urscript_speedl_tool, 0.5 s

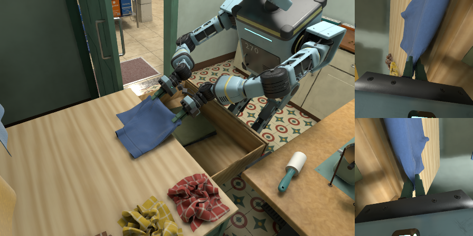R -89 743 951, -71 51 -49, -42 -86 -29, 8. L 21 739 784, -72 50 -49, 41 87 28, 8. Base. Camera 974, 3 68 74, 100 -4 0

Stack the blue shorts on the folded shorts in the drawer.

speedl(in_tool([-0.013, 0.079, -0.066, 0.27, 0.01, 0.00]), a=5) # right
rq_move(244) # right
speedl(in_tool([0.013, -0.081, -0.064, -0.27, 0.01, -0.01]), a=5) # left
rq_move(246) # left
set_base([0.000, 0.000, 0.000])
